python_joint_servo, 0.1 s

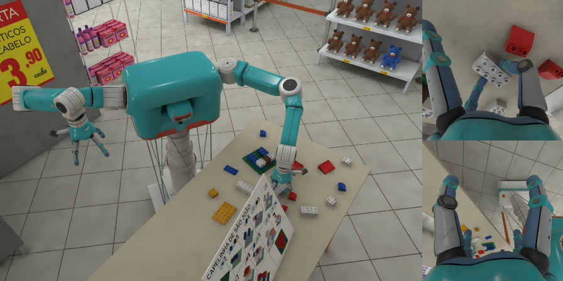R joints 127 102 -92 117 122 -105 -93, 327 -393 326, 0 0 -100, -70 71 0, 126, tips 0 -73 123, 72 0 123, 0 72 123, -72 0 123. L joints 87 54 -95 77 -80 68 61, 556 293 19, 1 1 -100, 93 37 1, 33, tips 0 24 123, 95 0 110, 0 -23 123, -96 0 109. Torso joints 345. Base. Camera 1241 -261 1137, -67 24 -70, 37 93 -3
right.servo_j([2.214, 1.787, -1.606, 2.036, 2.130, -1.834, -1.622])
right.gripper.move(0.126)
right.move_thumb(0.000, -0.073, 0.123)
right.move_index(0.072, 0.000, 0.123)
right.move_middle(0.000, 0.072, 0.123)
right.move_ring(-0.072, 0.000, 0.123)
left.servo_j([1.522, 0.940, -1.665, 1.349, -1.401, 1.195, 1.056])
left.gripper.move(0.033)
left.move_thumb(0.000, 0.024, 0.123)
left.move_index(0.095, 0.000, 0.110)
left.move_middle(0.000, -0.023, 0.123)
left.move_ring(-0.096, 0.000, 0.109)
torso.move(0.345)
base.move(0.000, 0.000, 0.000)

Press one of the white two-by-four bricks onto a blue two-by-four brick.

right.servo_j([2.212, 1.787, -1.608, 2.038, 2.128, -1.830, -1.622])
left.servo_j([1.525, 0.936, -1.679, 1.345, -1.395, 1.185, 1.054])
left.gripper.move(0.014)
left.move_thumb(0.000, 0.019, 0.123)
left.move_index(0.097, 0.000, 0.109)
left.move_middle(0.000, -0.017, 0.123)
torso.move(0.346)
